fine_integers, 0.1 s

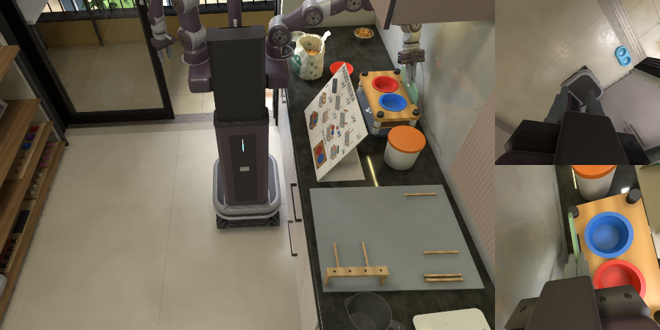R -129 -733 188, -50 -8 -86, 0 100 -10, 5. L 241 366 110, 0 0 -100, 64 -77 0, 36. Base. Camera -1449 -27 1260, 64 1 -77, -4 -100 -4
-12936,-73283,18785,-335,-26139,1249,515,24082,36559,11033,29536,10657,71,3643,0,0,0

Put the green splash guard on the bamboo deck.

-12850,-72987,18477,-286,-26037,1155,43,24114,36511,11049,29547,10662,49,3643,0,-1,1
